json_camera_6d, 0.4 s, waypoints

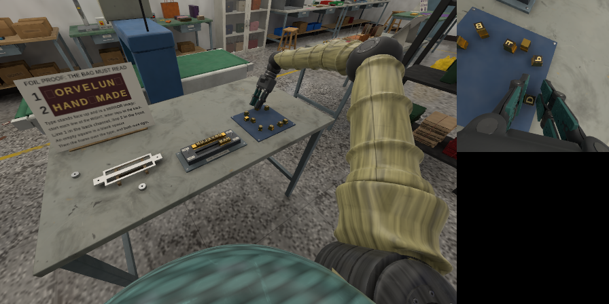R 155 -268 950, -39 83 41, -61 -56 55, 25. Base. Camera 542, 0 -70 -72
{"arm": {"position": [0.155, -0.268, 0.950], "rotation": [-0.684, 0.033, -0.729, -0.615, -0.564, 0.552], "gripper": 0.025}, "base": [0.000, 0.000, 0.000]}

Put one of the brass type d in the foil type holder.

{"arm": {"position": [0.156, -0.268, 0.950], "rotation": [-0.684, 0.033, -0.728, -0.614, -0.564, 0.552], "gripper": 0.000}, "base": [0.000, 0.000, 0.000]}
